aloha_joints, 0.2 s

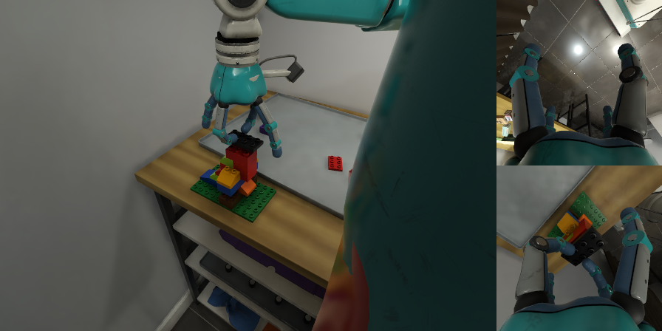R joints 12 62 -25 124 61 -96 -42, 322 -363 145, 1 0 -100, 5 100 0, 20, tips 0 -17 112, 75 0 122, 0 16 112, -76 0 121. L joints -55 49 40 137 -113 93 -88, 99 518 185, 0 0 -100, 0 -100 0, 126, tips 0 73 123, 73 0 123, 0 -73 123, -73 0 123. Torso joints 592. Base. Head -58 40. Camera 121 -72 376, 41 -65 -64, -85 -53 0
[-0.954, 0.862, 0.696, 2.396, -1.978, 1.627, -1.528, 1.00, 0.000, 0.073, 0.123, 0.073, 0.000, 0.123, 0.000, -0.073, 0.123, -0.073, 0.000, 0.123, 0.211, 1.082, -0.432, 2.168, 1.065, -1.667, -0.738, 0.16, 0.000, -0.017, 0.112, 0.075, 0.000, 0.122, 0.000, 0.016, 0.112, -0.076, 0.000, 0.121, 0.592, 0.000, 0.000, 0.000, -1.011, 0.697]

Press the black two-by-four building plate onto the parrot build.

[-0.954, 0.862, 0.696, 2.396, -1.978, 1.627, -1.528, 1.00, 0.000, 0.073, 0.123, 0.073, 0.000, 0.123, 0.000, -0.073, 0.123, -0.073, 0.000, 0.123, 0.212, 1.079, -0.451, 2.174, 1.047, -1.670, -0.743, 0.04, 0.000, -0.001, 0.099, 0.076, 0.000, 0.121, 0.000, -0.007, 0.093, -0.076, 0.000, 0.121, 0.592, 0.000, 0.000, 0.000, -1.010, 0.697]
